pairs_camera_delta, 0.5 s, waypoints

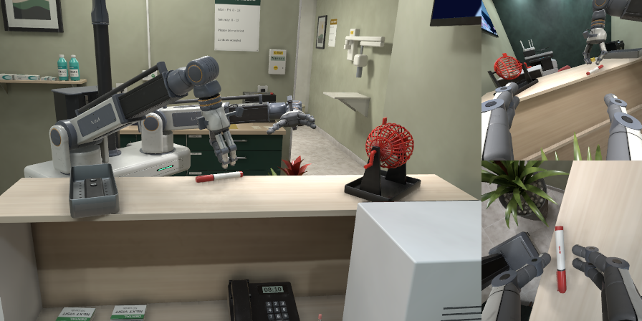R -44 -2 1079, 21 92 34, 42 23 -88, 32, tips 0 -25 145, 12 24 146, -12 24 146. L 173 -114 1352, -16 36 -92, -96 17 24, 126, tips 0 75 145, 12 -74 147, -12 -74 147. Camera 381, 3 -95 -30

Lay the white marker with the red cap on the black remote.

R: position x=-1 y=+24 z=+8 grip=-18 thumb thumb_x=+0 thumb_y=+7 thumb_z=-1 index index_x=+0 index_y=-5 index_z=+0 middle middle_x=+0 middle_y=-5 middle_z=+0 | L: position x=+0 y=+0 z=+0 rotation rx=+0.0 ry=+0.0 rz=-0.1
